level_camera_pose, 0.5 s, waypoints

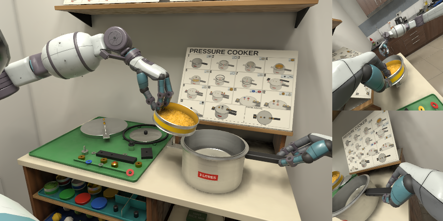R 358 346 590, -78 57 27, 33 1 95, 11, tips 22 37 153, 23 80 154, 9 55 78. L -29 225 723, 14 99 -6, -93 15 32, 0, tips 22 -50 152, 33 -67 155, 7 -70 155. Base. Camera 455, 0 32 95, 100 -1 0
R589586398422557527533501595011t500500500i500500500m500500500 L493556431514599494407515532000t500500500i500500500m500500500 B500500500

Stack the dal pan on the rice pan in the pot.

R589586398422557527533501594000t502529490i505470488 L522557423515599494407517532001t503473489i496520491m500514493
